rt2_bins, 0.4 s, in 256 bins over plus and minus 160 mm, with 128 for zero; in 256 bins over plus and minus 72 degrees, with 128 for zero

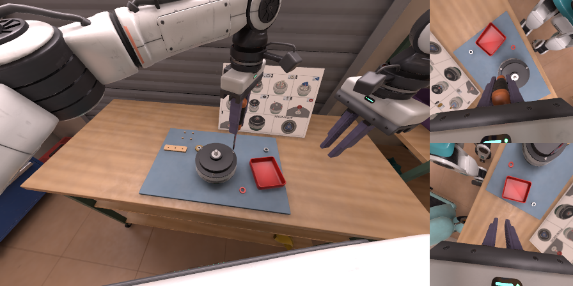R 342 -353 210, 0 1 -100, 100 7 0, 20. L 452 -120 224, 1 0 -100, -76 65 0, 29. Base. Head -8 49. Camera 147 -11 509, 65 -9 -75, -14 -99 0

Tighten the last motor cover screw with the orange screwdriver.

0 128 128 128 128 128 128 215 116 139 140 128 128 201 255 128 128 128 128 128
